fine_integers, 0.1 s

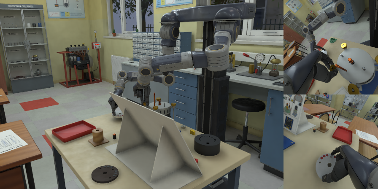R 474 -226 866, -7 38 -92, 98 18 0, 54, tips 15 1 125, 16 93 126, 7 45 63, -10 43 56, -22 41 51. L 467 26 982, 0 0 -100, 40 91 0, 12, tips 25 -34 123, 23 -64 125, 6 -58 123, -10 -41 58, -21 -40 53. Base. Camera 1137 953 1360, -55 -79 -28, -81 58 -3
47390,-22551,86594,-18043,-21545,-3622,5361,1474,53,12513,1562,9325,12609,662,4503,6296,-1039,4329,5619,-2190,4136,5079,46711,2629,98246,6479,30732,34,1220,2499,-3356,12328,2270,-6391,12499,560,-5761,12279,-978,-4105,5835,-2119,-3968,5314,0,0,0

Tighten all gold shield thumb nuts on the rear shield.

47331,-22544,86687,-18048,-21558,-3629,3861,1588,2780,12418,1665,6529,12508,659,4505,6287,-1075,4261,5685,-2148,4137,5069,46352,2616,98370,7008,30623,94,0,1413,-6401,10879,2087,-4513,11778,588,-4946,11852,-982,-4191,5670,-2093,-4003,5247,-16,0,1
